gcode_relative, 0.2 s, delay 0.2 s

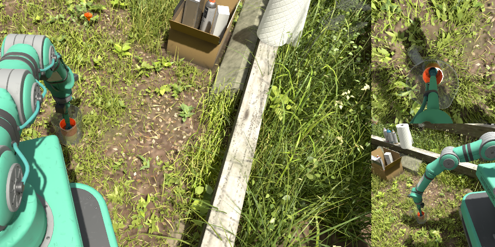R 222 590 55, 0 0 -100, 87 -50 0, 40. Camera 199 -278 1257, 34 51 -79, 92 -37 15

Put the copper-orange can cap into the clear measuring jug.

G91 G1 X0.2 Y0.6 Z40.1
